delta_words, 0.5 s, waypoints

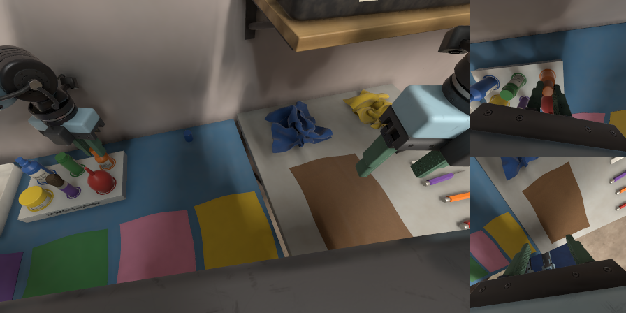R 222 246 148, 0 100 2, 100 0 -1, 70. L -344 408 294, -1 100 -1, 100 1 -8, 20. Base. Head -8 56. Camera 478, 0 83 56, 100 0 0

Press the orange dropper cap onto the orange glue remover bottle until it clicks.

R right 0 L up 4 tipaway 0 close 20 B500500500 E500500
